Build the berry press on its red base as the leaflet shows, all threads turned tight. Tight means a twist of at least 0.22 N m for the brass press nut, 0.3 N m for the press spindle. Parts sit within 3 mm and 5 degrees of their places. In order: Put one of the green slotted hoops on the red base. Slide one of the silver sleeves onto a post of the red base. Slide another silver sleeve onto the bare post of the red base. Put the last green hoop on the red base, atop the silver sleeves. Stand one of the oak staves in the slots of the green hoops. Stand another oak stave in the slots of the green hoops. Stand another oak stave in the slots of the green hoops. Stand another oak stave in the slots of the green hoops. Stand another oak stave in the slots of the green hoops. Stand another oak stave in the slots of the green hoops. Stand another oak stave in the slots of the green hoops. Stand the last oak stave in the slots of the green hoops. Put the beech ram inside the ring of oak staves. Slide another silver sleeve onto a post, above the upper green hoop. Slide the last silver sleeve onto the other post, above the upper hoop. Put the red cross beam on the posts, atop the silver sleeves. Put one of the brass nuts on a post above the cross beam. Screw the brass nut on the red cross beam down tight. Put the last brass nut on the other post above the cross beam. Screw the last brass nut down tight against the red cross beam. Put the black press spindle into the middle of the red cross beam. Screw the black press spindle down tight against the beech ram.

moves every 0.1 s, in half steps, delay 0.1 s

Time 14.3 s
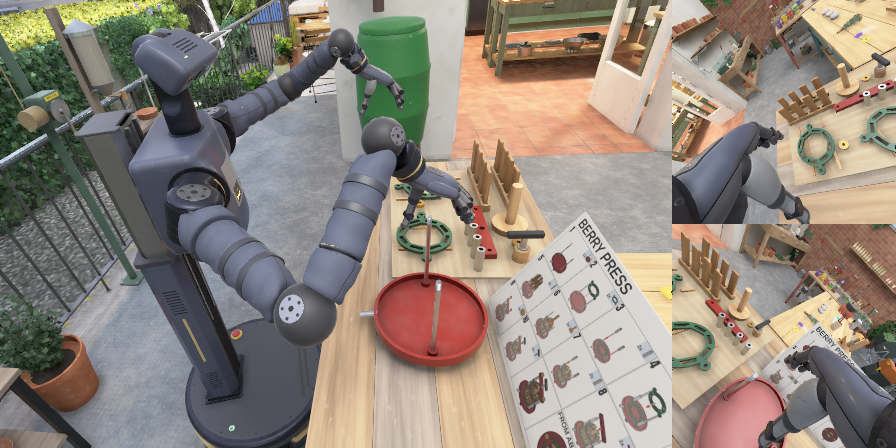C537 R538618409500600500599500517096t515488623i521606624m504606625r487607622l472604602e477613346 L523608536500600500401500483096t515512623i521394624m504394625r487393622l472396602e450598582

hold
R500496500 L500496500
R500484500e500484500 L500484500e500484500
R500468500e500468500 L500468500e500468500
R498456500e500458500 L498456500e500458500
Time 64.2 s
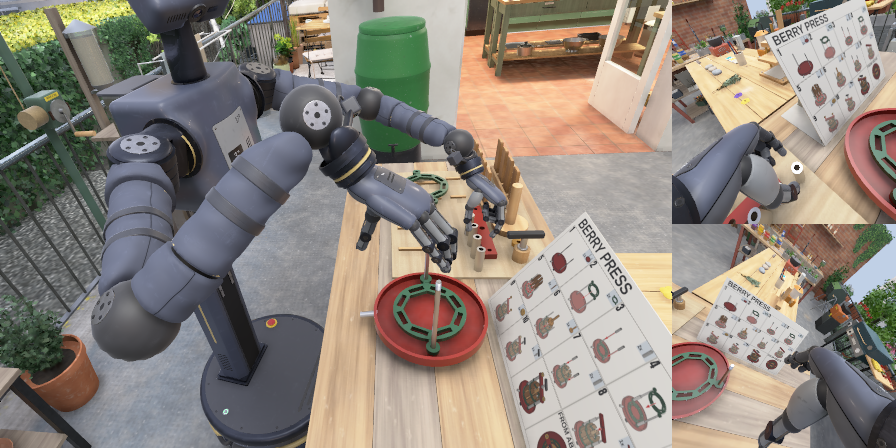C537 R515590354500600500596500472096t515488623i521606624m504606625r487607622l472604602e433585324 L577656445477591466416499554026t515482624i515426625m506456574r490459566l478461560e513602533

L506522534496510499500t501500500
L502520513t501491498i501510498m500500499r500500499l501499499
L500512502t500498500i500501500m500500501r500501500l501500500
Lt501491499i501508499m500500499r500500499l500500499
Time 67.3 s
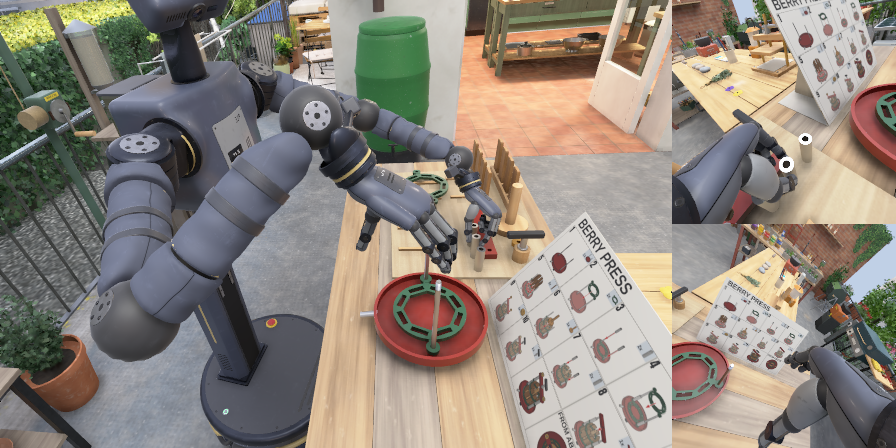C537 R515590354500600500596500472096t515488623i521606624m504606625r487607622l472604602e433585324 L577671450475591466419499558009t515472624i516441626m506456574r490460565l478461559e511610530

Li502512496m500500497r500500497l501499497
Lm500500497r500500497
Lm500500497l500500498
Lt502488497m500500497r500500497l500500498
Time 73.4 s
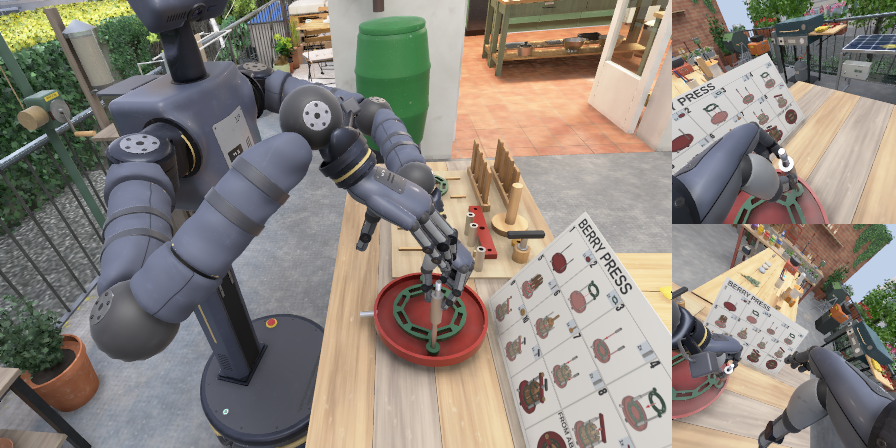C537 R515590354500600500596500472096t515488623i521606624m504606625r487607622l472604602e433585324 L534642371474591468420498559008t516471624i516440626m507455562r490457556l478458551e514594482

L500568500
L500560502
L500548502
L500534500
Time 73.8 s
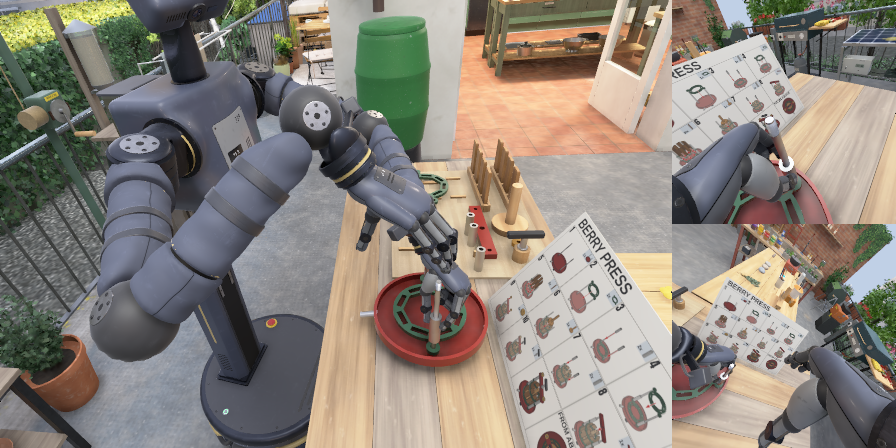C537 R515590354500600500596500472096t515488623i521606624m504606625r487607622l472604602e433585324 L534655371474591467420498559008t516471624i516440626m507455562r490457556l478458551e511601481

L500524500
L500516502t501491498i502509498
L500508502t500497499i500503499
Lt500501500i500499500
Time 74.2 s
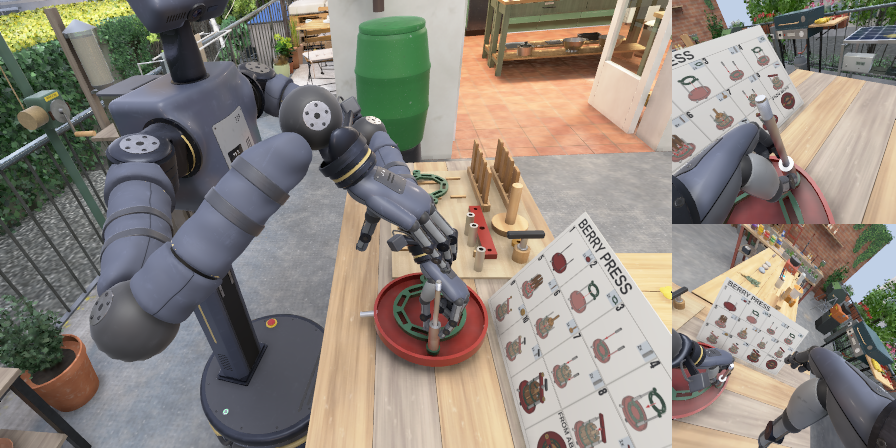C537 R515590354500600500596500472096t515488623i521606624m504606625r487607622l472604602e433585324 L534659371474591467419499559008t516471624i516440626m507455562r490457556l478458551e510603480

Lt500502500i500498500
Lt500503500i500497500
Lt500504500i500496500
Lt499507500i499492500m500501505r500502504l500502504
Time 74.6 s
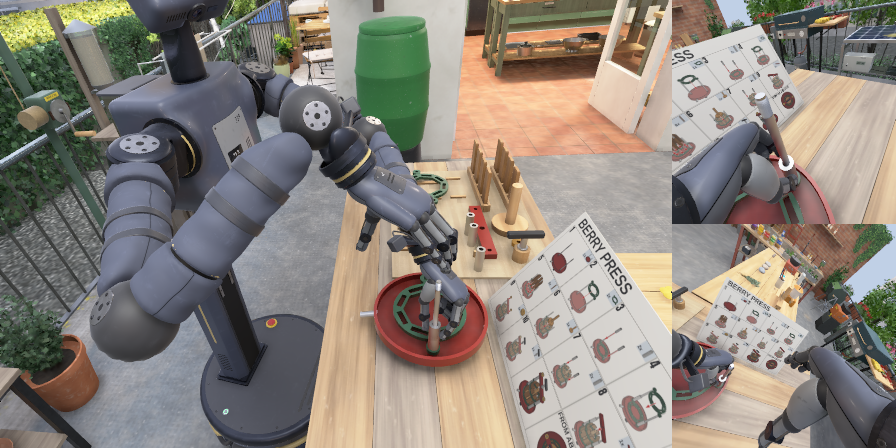C537 R515590354500600500596500472096t515488623i521606624m504606625r487607622l472604602e433585324 L534659371474591467419498559013t516474624i516436626m507455562r490457556l478458551e510603480

Lt499503500m500501504l500501503
Lm500502508r500502507l501502506
Lt500499500m500501507r500500504
Lm499500506r500500504l500500503
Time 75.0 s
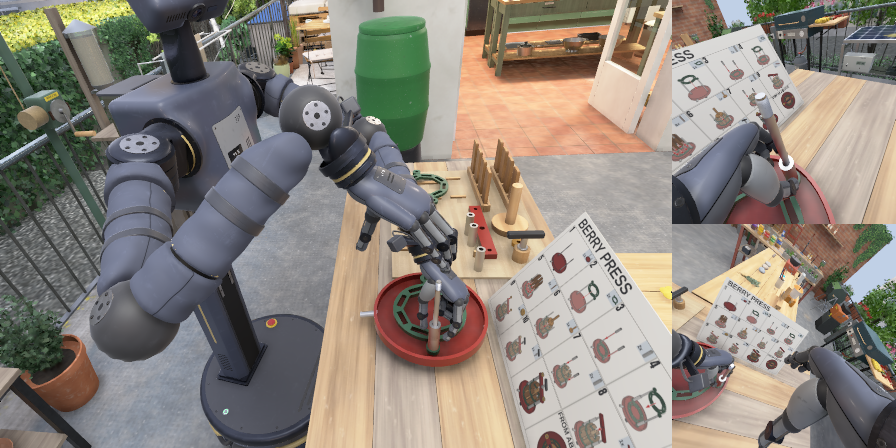C537 R515590354500600500596500472096t515488623i521606624m504606625r487607622l472604602e433585324 L534659371474591467419499559019t515477624i515430626m507457570r490459562l478460556e510603480

Lr500500502l500500502
Lm500499502r500500502
Lr500500502
Ll501500501
L500498500r500501501
L500486500r500501501
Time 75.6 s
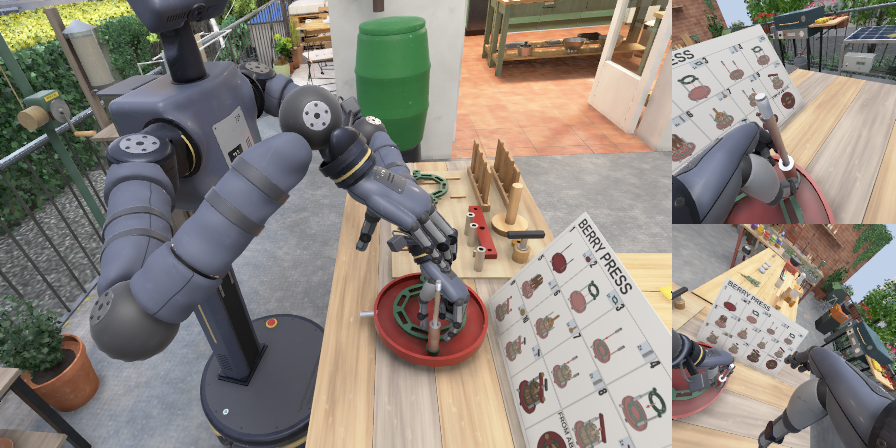C537 R515590354500600500596500472096t515488623i521606624m504606625r487607622l472604602e433585324 L534659371474591467419499559019t515477624i515429626m507456574r490459566l479461559e510603480

L503470505e511478506
L514450523500498500500
L528438546500496500500t500502500i500499499
L547440574500494500500
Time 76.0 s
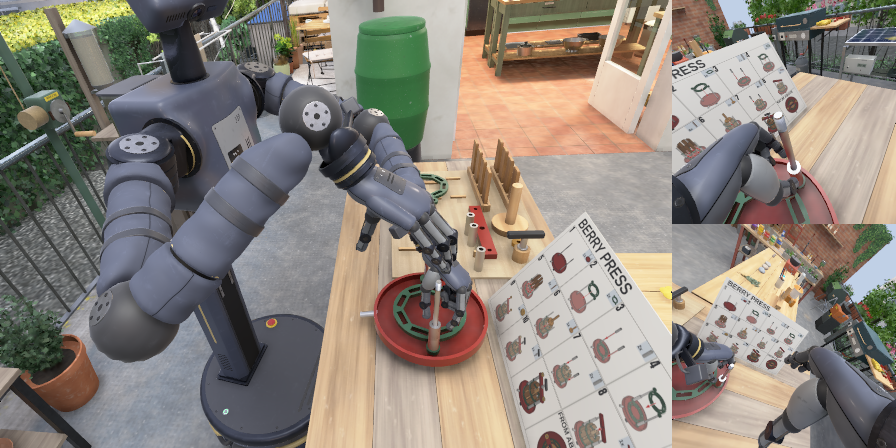C537 R515590354500600500596500472096t515488623i521606624m504606625r487607622l472604602e433585324 L537649376475591467419499558019t515477624i515429626m507456574r490460566l479460559e514598486

L559454595500490500500
L565476606500488500500i500499500e521484594
L567494609500486500500e513490592
L567514609500484500500e503504588
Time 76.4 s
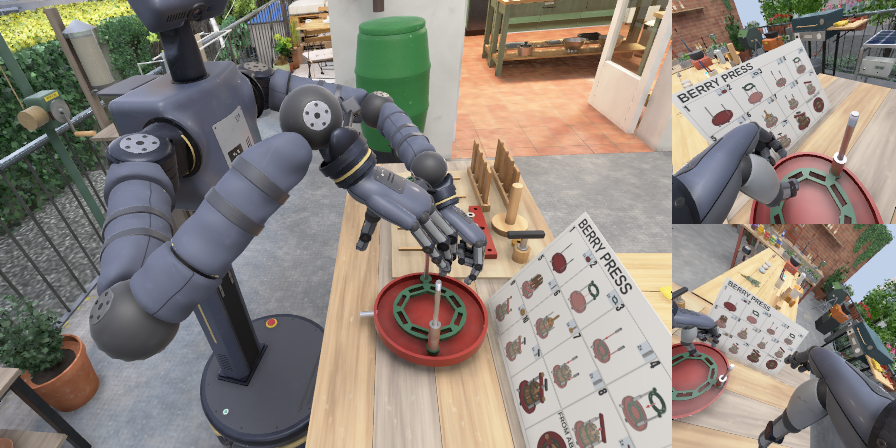C537 R515590354500600500596500472096t515488623i521606624m504606625r487607622l472604602e433585324 L551643398479591465414499550021t515479624i515428625m507456574r490460566l479460559e518595505

L565530606498484500500e496512583
L565538604498486500500e491514576
L565540604500488500500e489512567
L563538598500488500500e489508557
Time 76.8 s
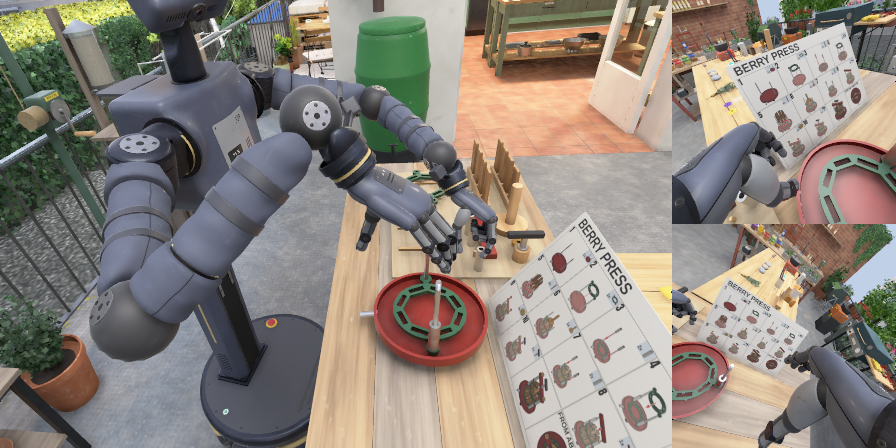C537 R515590354500600500596500472096t515488623i521606624m504606625r487607622l472604602e433585324 L565650421483591462409500541021t515479624i515428625m507456574r490460566l479460559e517597522

L556534588500490500500
L544532570500494500500
L531530551500496500500
L517528528
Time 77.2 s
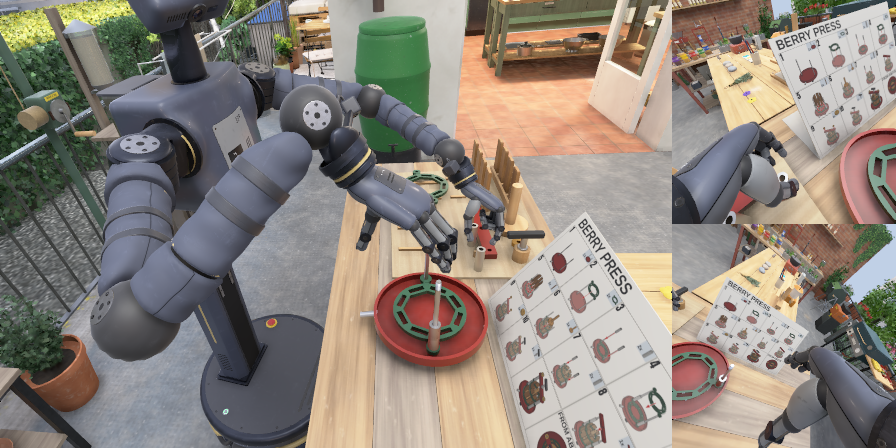C537 R515590354500600500596500472096t515488623i521606624m504606625r487607622l472604602e433585324 L575658436485591461407500536021t515479624i515428625m507456574r490460566l479460559e515599529

L506522511
L500512500
hold
hold
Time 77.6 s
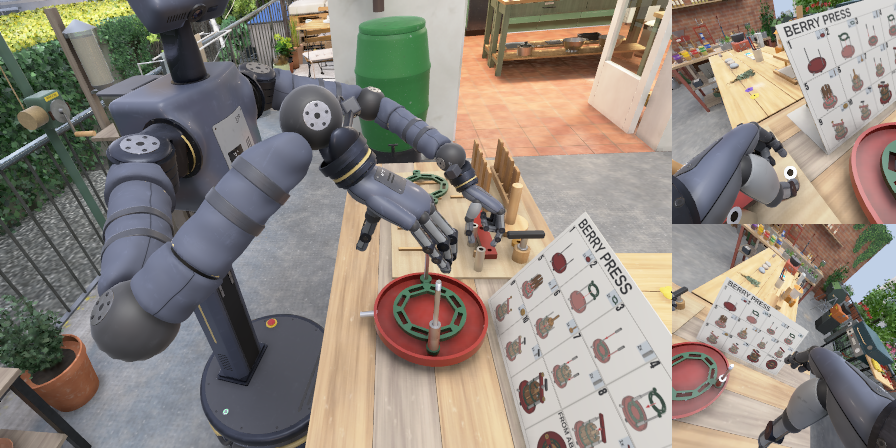C537 R515590354500600500596500472096t515488623i521606624m504606625r487607622l472604602e433585324 L576661437485591461407500535021t515479624i515428625m507456574r490460566l479460559e514601529

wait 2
L500510500
L500524500
L500538500
L500542498
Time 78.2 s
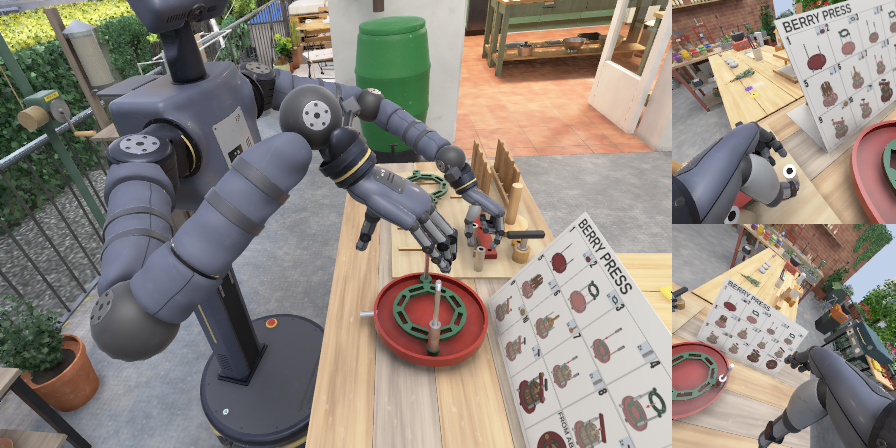C537 R515590354500600500596500472096t515488623i521606624m504606625r487607622l472604602e433585324 L576664437485591461407500536021t515479624i515428625m507456574r490460566l479460559e514603528

L500536500500498500500
L498522500
L500510500
hold
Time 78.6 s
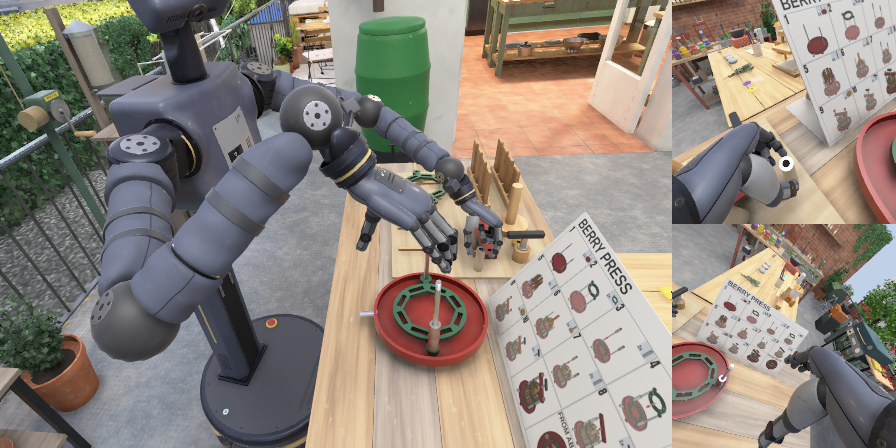C537 R515590354500600500596500472096t515488623i521606624m504606625r487607622l472604602e433585324 L576671437485591461406500535021t515479624i515428625m507456574r490460566l479460559e513606527

hold
Lt500495500i500503500
Li500504500
Lt500495500i500504500
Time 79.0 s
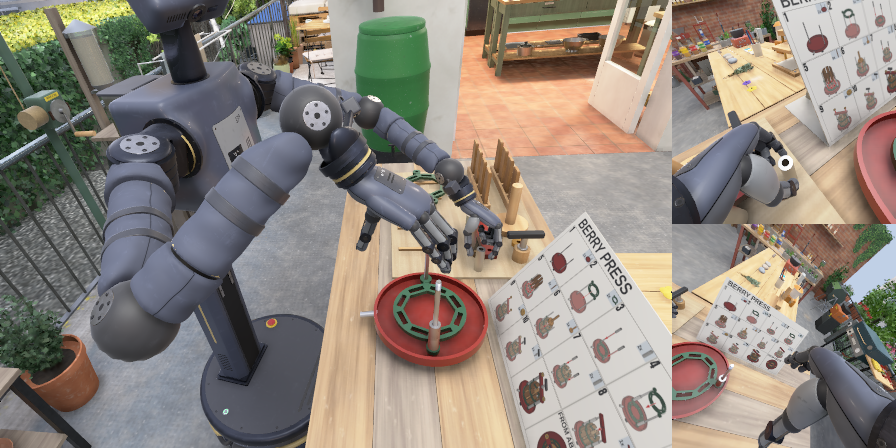C537 R515590354500600500596500472096t515488623i521606624m504606625r487607622l472604602e433585324 L576671437485591461406500535017t515475624i515430625m507456574r490460566l479460559e513606526

Lt500496500i500504500
Lt500496500i500504500
Lt500496500i500504500
Lt500496500i500504500
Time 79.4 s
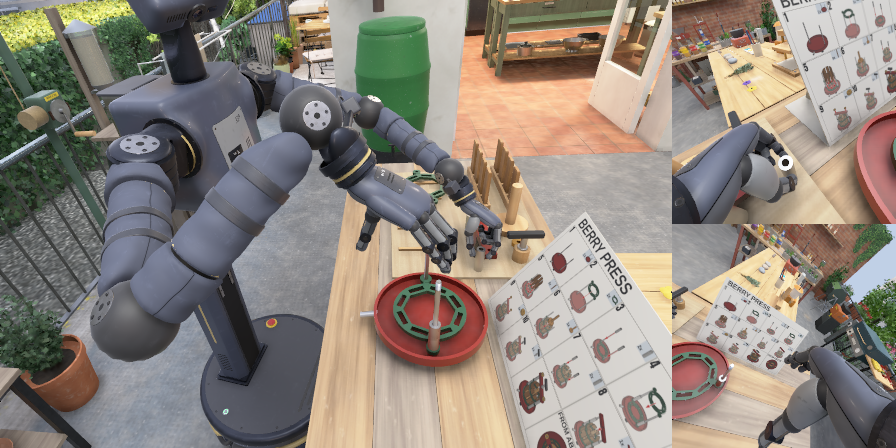C537 R515590354500600500596500472096t515488623i521606624m504606625r487607622l472604602e433585324 L576671437485591461406500535010t515471624i515434625m507456574r490460566l479460559e513606527

Lt500496500i500504500
Lt500501500i500505500
Lt500498499i500502499
Lt500493498i501506498m500500499r500500498l500500499
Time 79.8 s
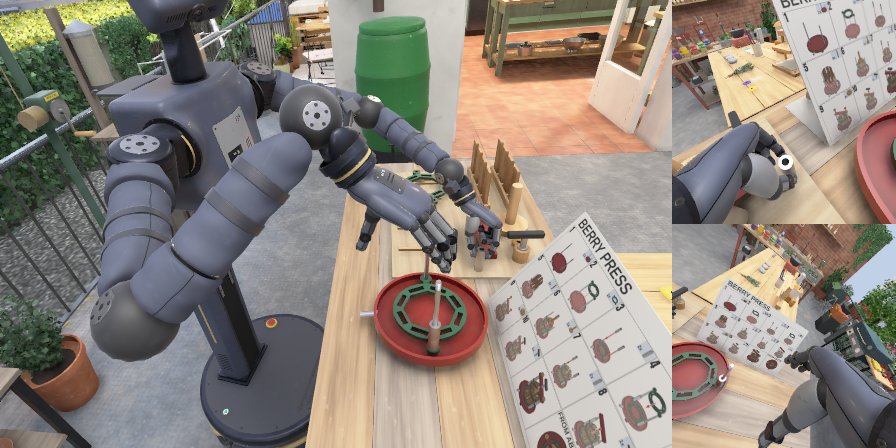C537 R515590354500600500596500472096t515488623i521606624m504606625r487607622l472604602e433585324 L576671437485591461406500535009t515471625i515437626m507456574r490460566l479460559e513606527

Lt501487496i502509497m500500497r500500497l500500497
hold
Li501510497m500500497r500500497
Lm500500497r500500497l501499498
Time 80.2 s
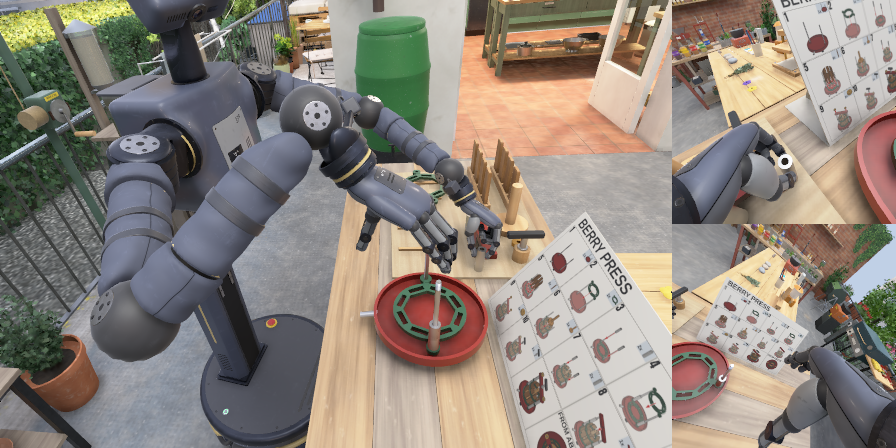C537 R515590354500600500596500472096t515488623i521606624m504606625r487607622l472604602e433585324 L576671437485591461406500535006t515468624i516437625m507456571r490460563l479460556e513606527

Lm500500497l501499498
Lm500500497r500500497l501499498
L500498502m500500497l500500498
L500488502m500500497r500499497l500500498e503488505
L500470500e504480509
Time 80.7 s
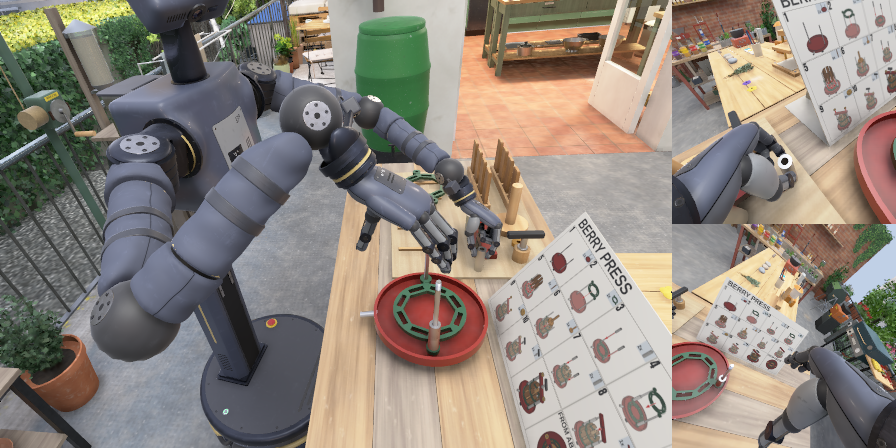C537 R515590354500600500596500472096t515488623i521606624m504606625r487607622l472604602e433585324 L576671437485591461406500535006t515468624i515437625m507456567r490460559l479459553e513605527

L496444497m500500497r500499498l500499498e508472514
L489420496e508464522
L472402488e507458526
L455394479m500499499r500499499e505456525
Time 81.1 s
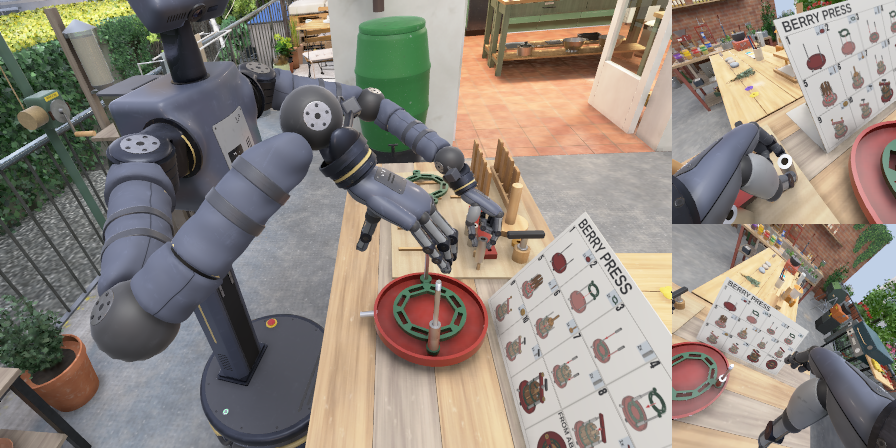C537 R515590354500600500596500472096t515488623i521606624m504606625r487607622l472604602e433585324 L575657437486591461406500535006t515468624i515437625m507456564r490459557l478459551e515598531

L442394473500502500500e504458521
L434396471e506458513
L432400471r499499499e507458505
L433400469500502502500e509456496
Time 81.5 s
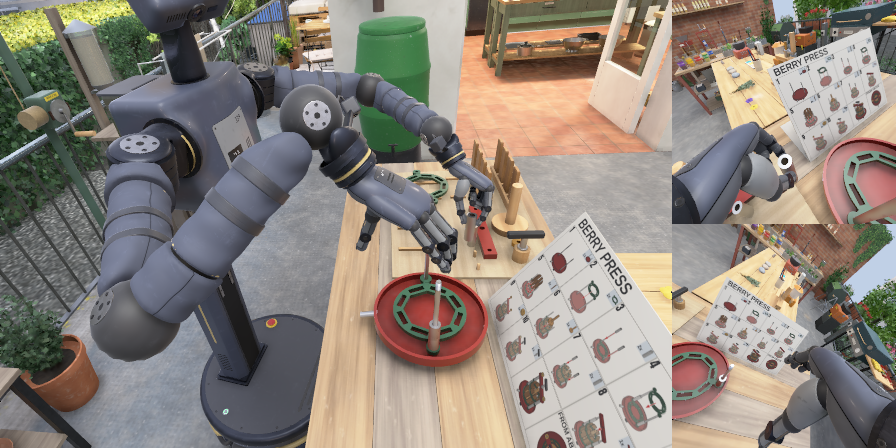C537 R515590354500600500596500472096t515488623i521606624m504606625r487607622l472604602e433585324 L562635431486591461406501535007t515468624i515437625m507455563r490458557l478458551e516589534

L431400468e508458491
L433400469e510458481
L439408470e510452481
L444424473500502500500
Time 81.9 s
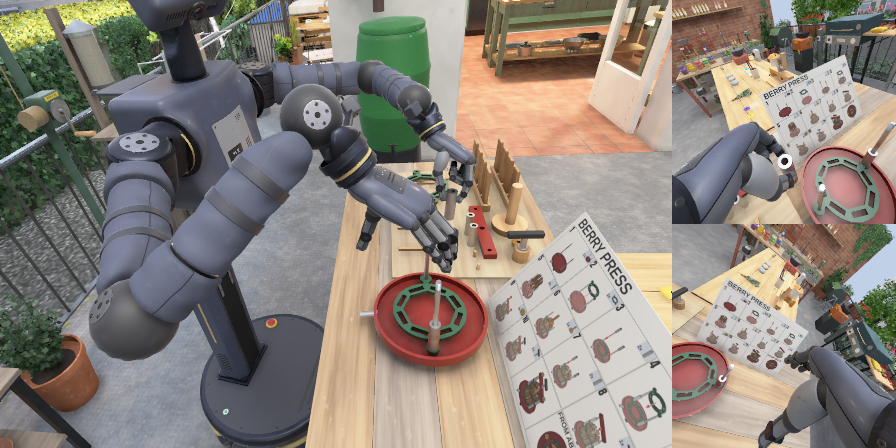C537 R515590354500600500596500472096t515488623i521606624m504606625r487607622l472604602e433585324 L547613424485591461407500536007t515468624i515437625m507455563r490458556l478458551e518579531

L455458479
L468494486
L483516495
L494520499
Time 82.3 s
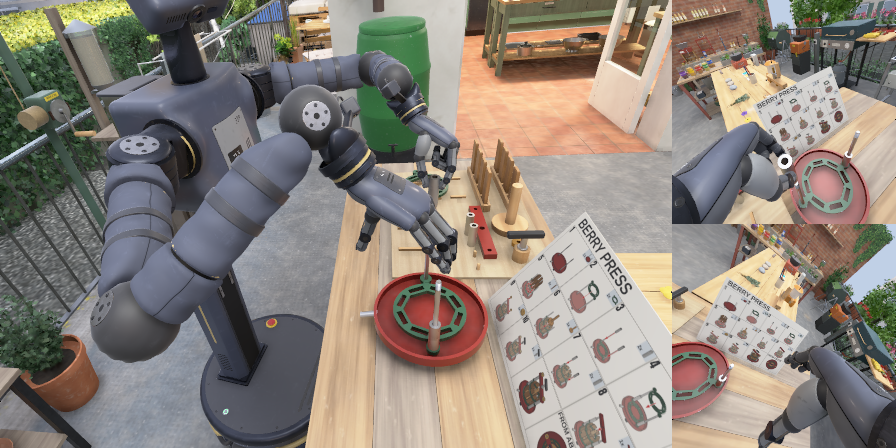C537 R515590354500600500596500472096t515488623i521606624m504606625r487607622l472604602e433585324 L539606420485591461407500536007t515468624i515437625m507455563r490458556l478458551e519577529

L500512500
hold
hold
hold
hold
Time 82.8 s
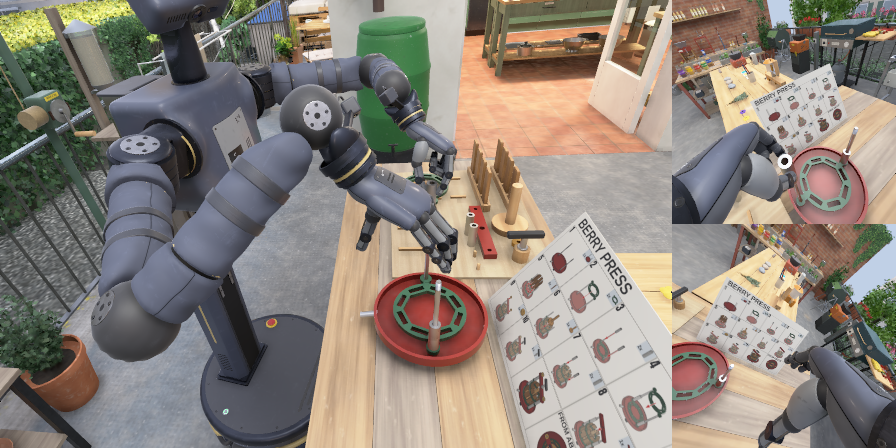C537 R515590354500600500596500472096t515488623i521606624m504606625r487607622l472604602e433585324 L538609420485591461407500536007t515468624i515437625m507455563r490458556l478458551e519578529

L500504500
L502508500
L500508500
L500506500
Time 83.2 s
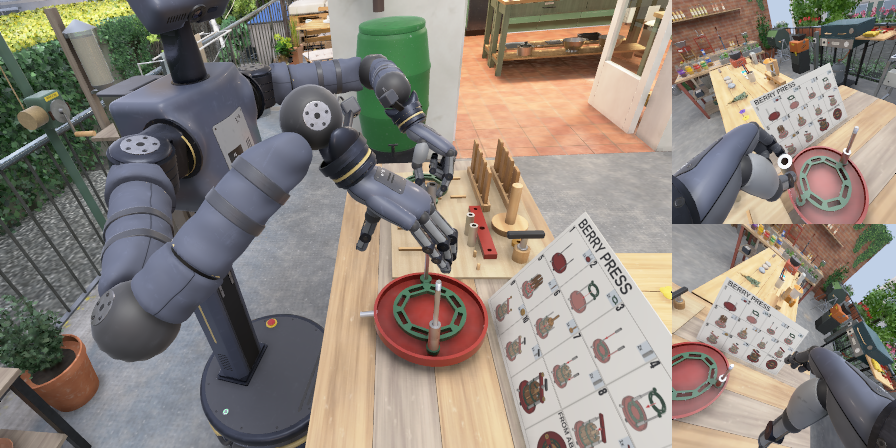C537 R515590354500600500596500472096t515488623i521606624m504606625r487607622l472604602e433585324 L538610420485591461407500536007t515468624i515437625m507455563r490458556l478458551e519578529

L500504500
L500504500
L500506500
L500508500
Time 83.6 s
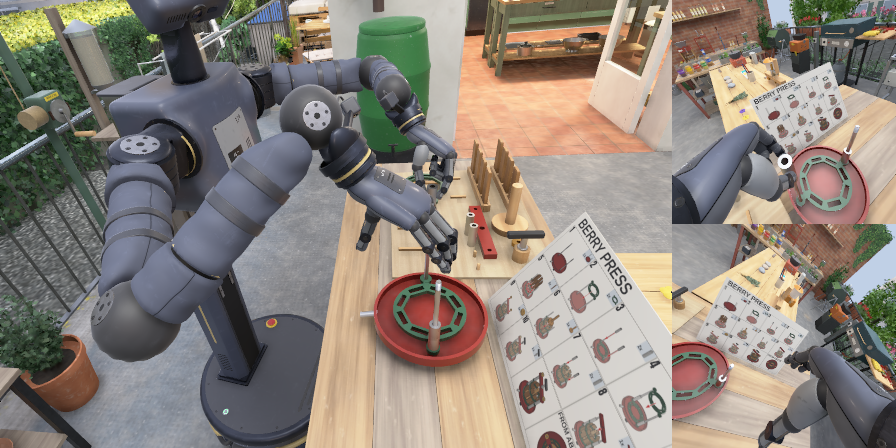C537 R515590354500600500596500472096t515488623i521606624m504606625r487607622l472604602e433585324 L539611420485591461407500536007t515468624i515437625m507455563r490458556l478458551e519579529

L500514500
L500516500
L500510500
hold
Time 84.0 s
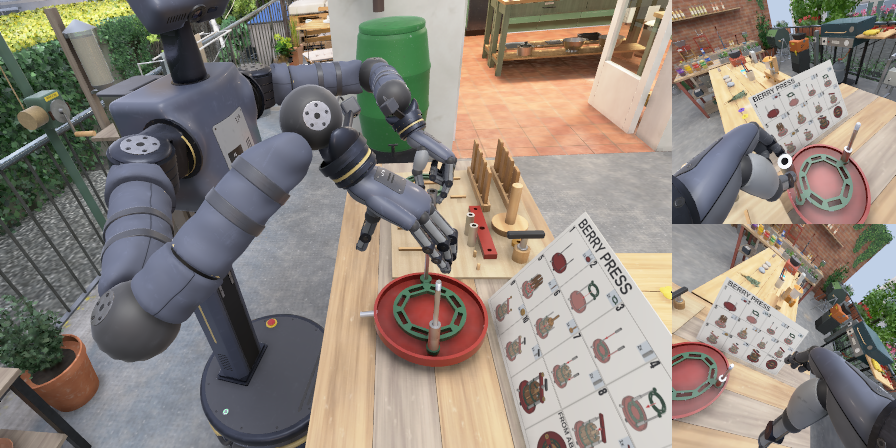C537 R515590354500600500596500472096t515488623i521606624m504606625r487607622l472604602e433585324 L539614420485591461407500536007t515468624i515437625m507455563r490458556l478458551e519581529

hold
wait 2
L498512502
L498526502
L498542502500500498500
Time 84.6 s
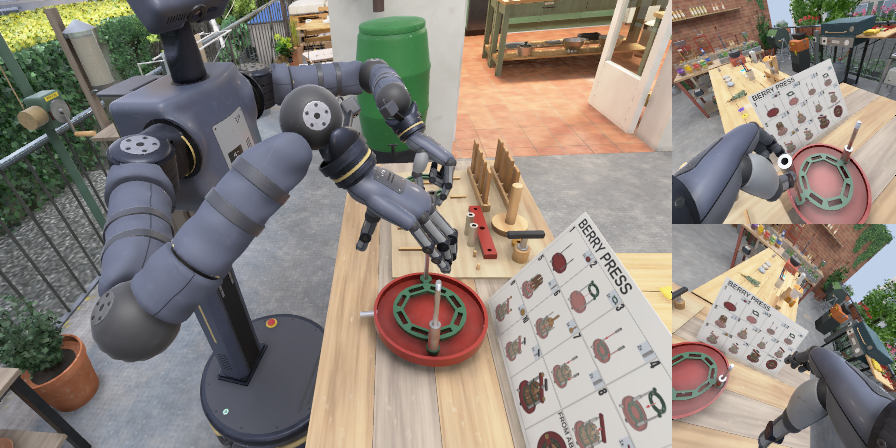C537 R515590354500600500596500472096t515488623i521606624m504606625r487607622l472604602e433585324 L538617420485591461407500536007t515468624i515437625m507455563r490458556l478458551e518582529

L500554500
L500574500e495532505
L502574500
L500572500
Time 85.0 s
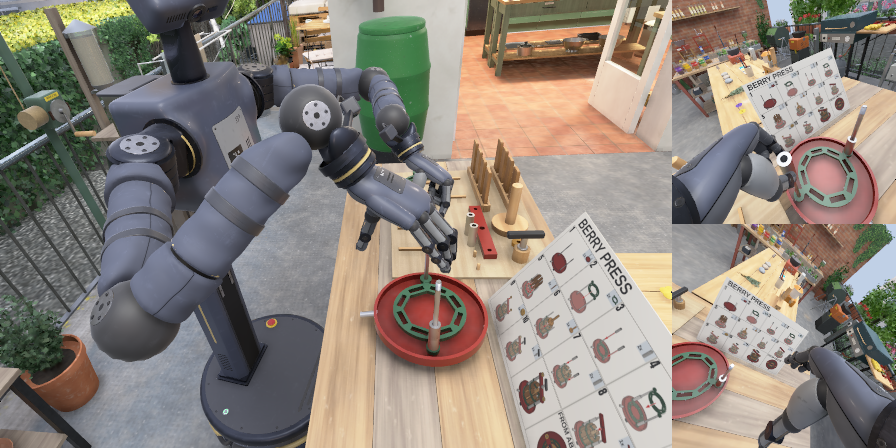C537 R515590354500600500596500472096t515488623i521606624m504606625r487607622l472604602e433585324 L538630420485591461407501536007t515468624i515438625m507455563r490458556l478458551e517589530

L498572502
L500572500
L500572500e490538498
L500568500e490534498
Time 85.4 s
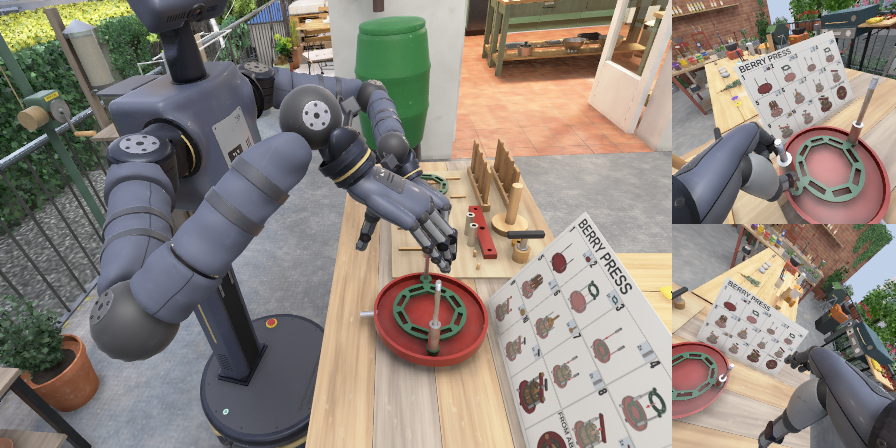C537 R515590354500600500596500472096t515488623i521606624m504606625r487607622l472604602e433585324 L538646420485591461407501536007t515468624i515438625m507455563r490458556l478458551e515598529

L500560500e493528497
L500548502e493524497
L500534502e494518499
L500524500t500490498i502511497r500499500e496512499
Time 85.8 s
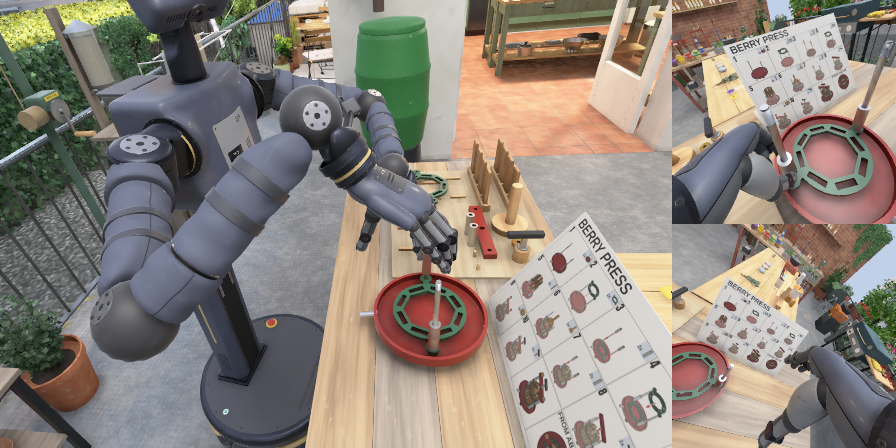C537 R515590354500600500596500472096t515488623i521606624m504606625r487607622l472604602e433585324 L538657420486591461407501536007t515468624i515438625m507455563r490458556l478458551e514603528

L500518500t500493499i501508498e496510499
Lt500497499i500503499r500500499e498504500
L500502500t501500500i500499500r500501500
Lt501502499i500498500
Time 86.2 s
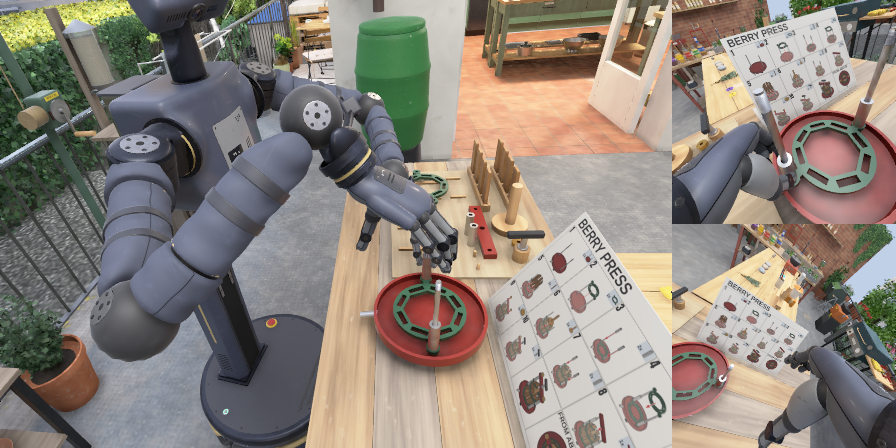C537 R515590354500600500596500472096t515488623i521606624m504606625r487607622l472604602e433585324 L538659420486591461407501536008t515469624i515437625m507455563r490458556l478458551e513604528

Lt500503500i500497500
Lt500504500i500496500
Lt500505500i500495500m500501505r500500503l500500503
Lt500505500m500501506r500501504l500501503
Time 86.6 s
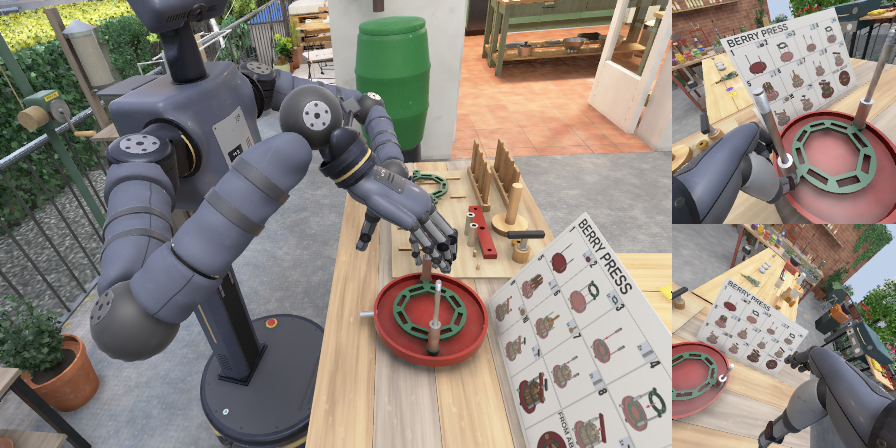C537 R515590354500600500596500472096t515488623i521606624m504606625r487607622l472604602e433585324 L538659420486591461407501536014t515473624i515432625m507455564r490458557l478459552e513604528

Lm499500506r500501507l501502506
Li500499500m499500506l500501503
Lm500500502r500501504l500500503
Lm500500502r500500502l500500502
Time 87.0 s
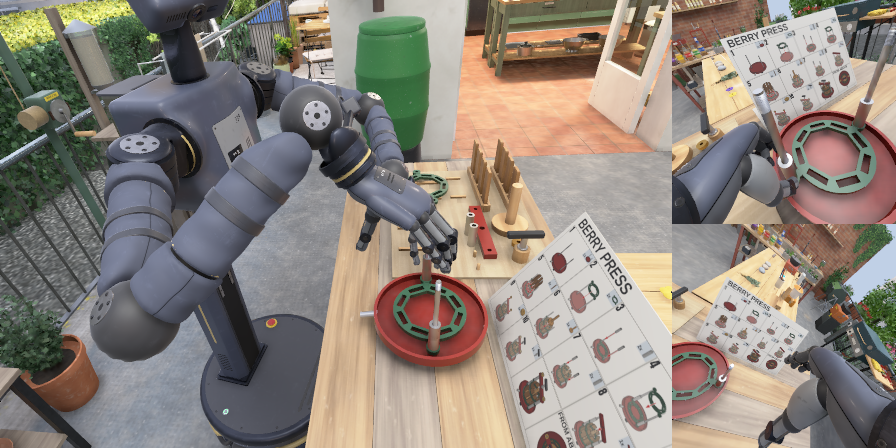C537 R515590354500600500596500472096t515488623i521606624m504606625r487607622l472604602e433585324 L538659420486591461407501536019t515476624i515430625m506456571r490460564l478460557e513604528

Lm500500502r500500502
Lr500500502
Lm500500502l501500501
L500498500m500500502
L500488500
L500474500l500501501
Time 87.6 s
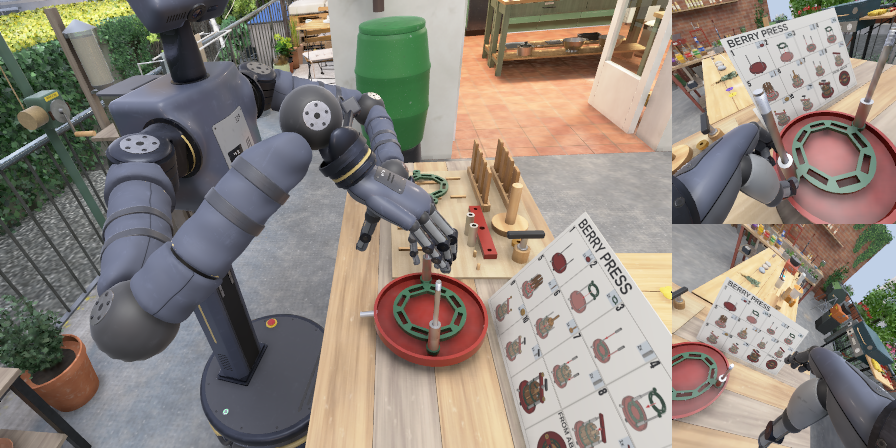C537 R515590354500600500596500472096t515488623i521606624m504606625r487607622l472604602e433585324 L538658420486591461407501536018t515476624i515430625m506456574r490460566l479460559e514604528

L500450500
L498426500e511462506
L500402502e515446507
L500390502e515440505
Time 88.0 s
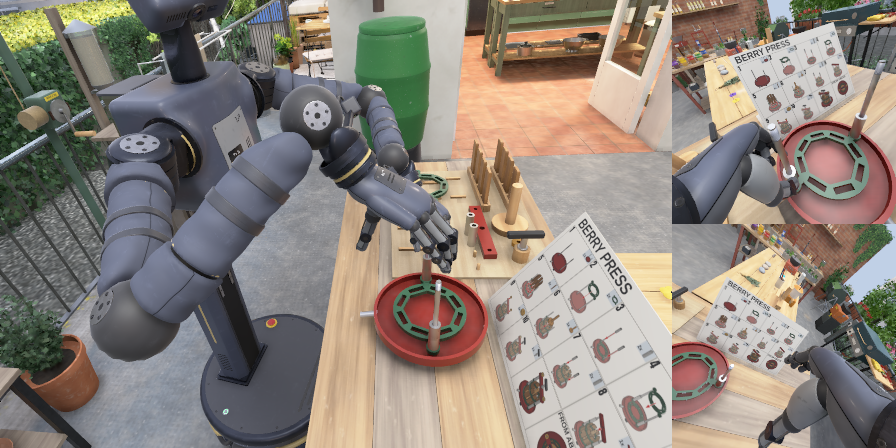C537 R515590354500600500596500472096t515488623i521606624m504606625r487607622l472604602e433585324 L538643420486591461407501536019t515477624i515430625m506456574r490460566l478461560e516596529

L500394500500500500500e512444500
L498406500e510446502
L500424500
L500440500
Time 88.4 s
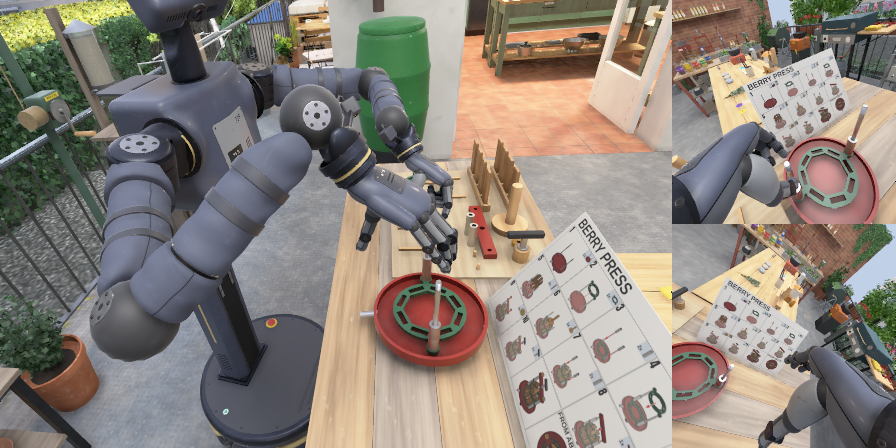C537 R515590354500600500596500472096t515488623i521606624m504606625r487607622l472604602e433585324 L538623420486591461407501536019t515477624i515430625m506456574r490460566l478461560e518585530

L500460498
L500476500
L500490500
L500496500
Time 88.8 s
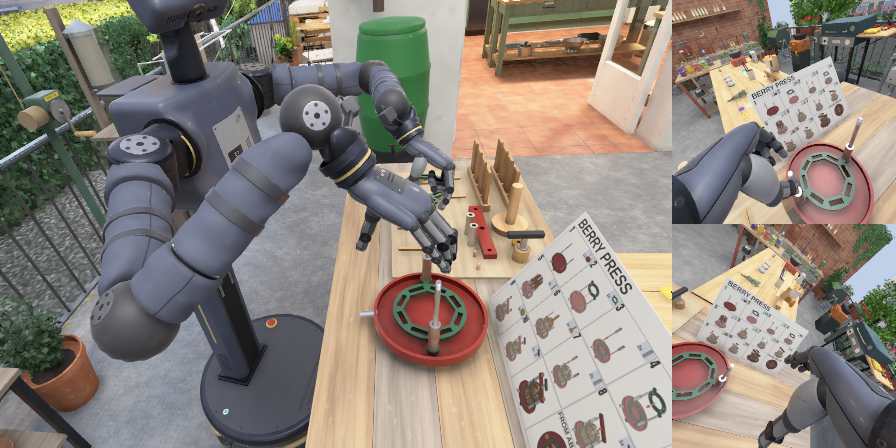C537 R515590354500600500596500472096t515488623i521606624m504606625r487607622l472604602e433585324 L538617420486591461407501536019t515477624i515430625m506456574r490460566l478461560e518582529

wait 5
Lt500504501i500495501m500500504
Lt499515502i500483502m499496521
Lt500527501i503476501m498474543
Lt500530499i506474499m497447545
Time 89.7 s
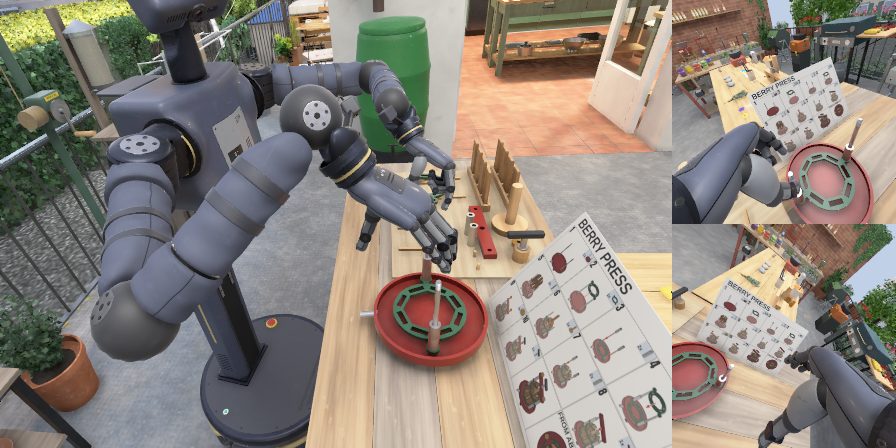C537 R515590354500600500596500472096t515488623i521606624m504606625r487607622l472604602e433585324 L538617420486591461407501536041t515490626i516414627m505453597r490460566l478461560e518582529

Lt501522497i506481498m500447530
Li506488497m502463508
Lt500505499m503482500
hold
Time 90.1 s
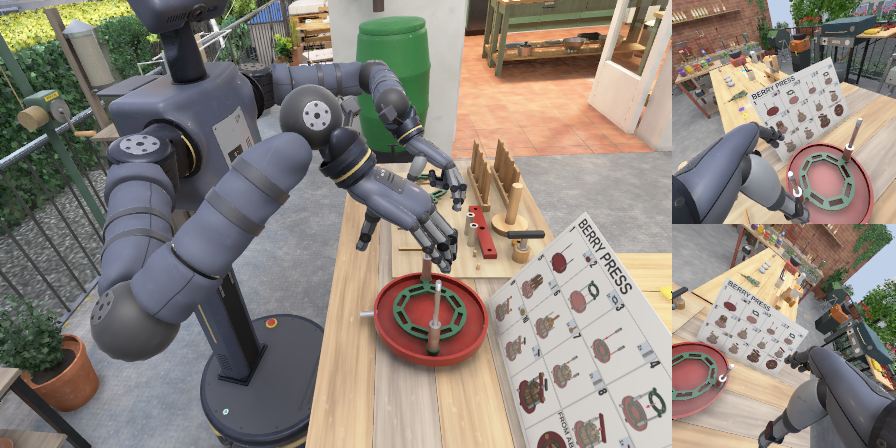C537 R515590354500600500596500472096t515488623i521606624m504606625r487607622l472604602e433585324 L538617420486591461407501536096t515512623i523395624m506398625r490460566l478461560e518582529

hold
L504504511t500496501i500508501m500505499
L507510526500498500500t500489502i500517502m500511500
L514522552502496498500t500487501m500512500
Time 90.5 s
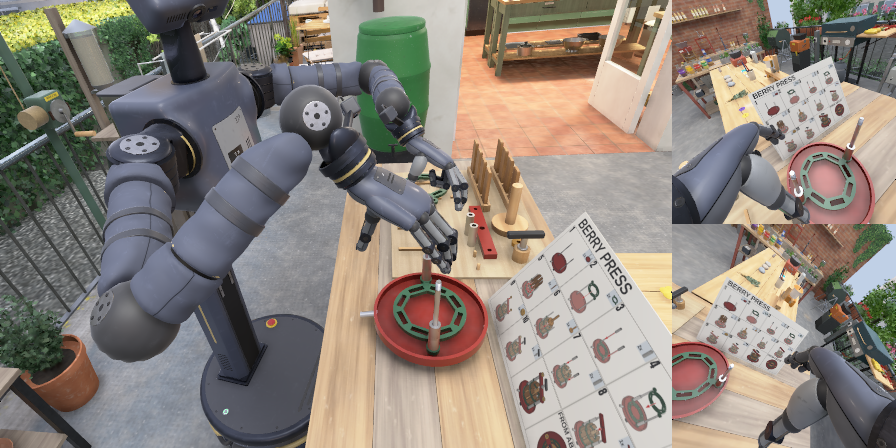C537 R515590354500600500596500472096t515488623i521606624m504606625r487607622l472604602e433585324 L539618423486591461407501536092t515508624i524402625m506400625r490460566l478461560e518583532

L521530573506494499500t500487500i500513500m500513500
L529540593508492500500t500490500i500510500m500512500e472506572
L531544604508490500500t500489500i500510500m500512500e467500575
L532548610510488500500t500487500i500512500m500512500
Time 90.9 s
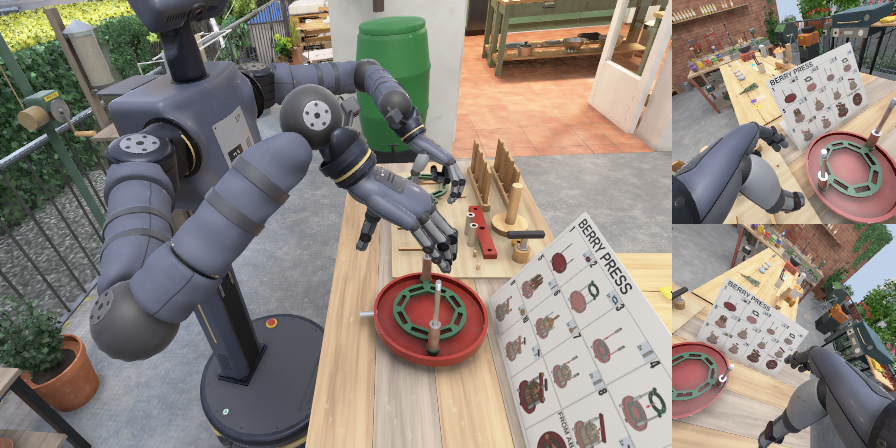C537 R515590354500600500596500472096t515488623i521606624m504606625r487607622l472604602e433585324 L545626442489593465405500530062t515493625i524418626m506415625r490460566l478461560e512584546

L532546610512488500500t500489500i500510500m500512500
L534546608513486498500t500490500i500505500m500505500
L532548608515486499500t500497500i500503500m500505500
L532548608515484499500t500497500e462496548
